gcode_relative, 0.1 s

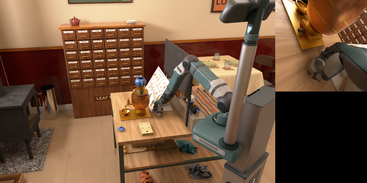R 669 -104 40, -1 -10 -99, 100 -5 -1, 53, tips 15 13 125, 21 80 126, 4 81 125. Base. Camera -423 1030 974, 69 -58 -43, -64 -77 -1

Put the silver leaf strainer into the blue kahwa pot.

G91 G1 X0.0 Y0.0 Z4.0 A0.0 B0.0 C0.0 S37.5
